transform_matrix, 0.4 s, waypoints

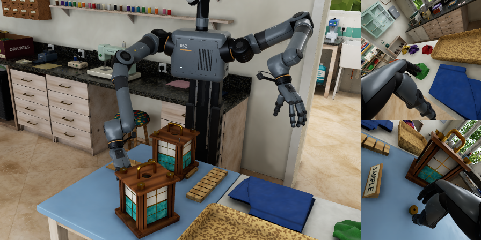R 684 -118 50, -1 0 -100, 73 68 -1, 38, tips 17 20 123, 26 74 125, 6 74 125, -13 40 67. L 452 475 339, -1 0 -100, -71 -70 1, 96, tips 17 13 122, 29 -106 123, 6 -107 125, -18 -107 121. Base. Camera 1789 485 824, -88 -30 -37, -33 94 3
right matrix: -0.685 0.728 -0.014 0.684 0.729 0.685 -0.005 -0.118 0.006 -0.014 -1.000 0.050; gripper: 0.038; thumb: 0.017 0.020 0.123; index: 0.026 0.074 0.125; middle: 0.006 0.074 0.125; ring: -0.013 0.040 0.067
left matrix: 0.701 -0.713 -0.011 0.452 -0.713 -0.701 -0.002 0.475 -0.006 0.009 -1.000 0.339; gripper: 0.096; thumb: 0.017 0.013 0.122; index: 0.029 -0.106 0.123; middle: 0.006 -0.107 0.125; ring: -0.018 -0.107 0.121
base: 0.000 0.000 0.000

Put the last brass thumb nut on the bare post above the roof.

right matrix: -0.663 0.749 -0.008 0.684 0.749 0.663 -0.005 -0.117 0.002 -0.009 -1.000 0.034; thumb: 0.017 0.020 0.124
